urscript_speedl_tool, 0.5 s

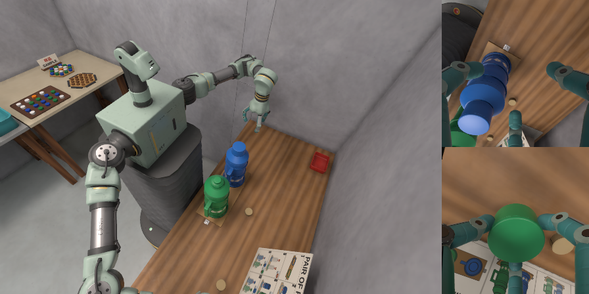R -11 958 -9, 0 100 0, 48 0 88, 55, tips 0 -35 146, 31 19 146, -30 18 146. L 198 684 712, 0 100 1, 86 0 52, 81, tips 0 49 146, 42 -25 146, -42 -24 146. Base. Camera 1025, 3 78 63, 100 -4 0

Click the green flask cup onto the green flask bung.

speedl(in_tool([0.072, 0.184, -0.145, 0.00, 0.01, -0.49]), a=5) # right
rq_move(183) # right
set_thumb([0.000, 0.000, 0.000]) # right
set_index([0.000, 0.000, 0.000]) # right
set_middle([0.000, 0.000, 0.000]) # right
speedl(in_tool([0.000, 0.001, 0.001, 0.00, 0.00, 0.00]), a=5) # left
rq_move(109) # left
set_thumb([0.000, 0.000, 0.000]) # left
set_index([0.000, 0.000, 0.000]) # left
set_middle([0.000, 0.000, 0.000]) # left
set_base([0.000, 0.000, 0.000])
